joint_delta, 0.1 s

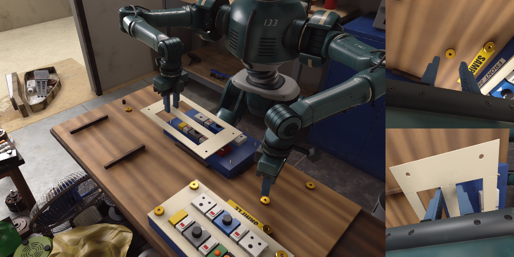R joints 95 36 -93 107 -87 92 -8, 428 -125 117, 0 -5 -100, -98 19 -1, 27. L joints 102 45 -112 83 -80 78 -51, 530 281 79, 0 1 -100, 100 6 0, 39. Torso joints 350. Base. Camera 1070 424 672, -64 -46 -61, -58 81 0

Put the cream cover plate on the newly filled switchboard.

R496454505527503497573473 L498499499502496496502500 B500500500
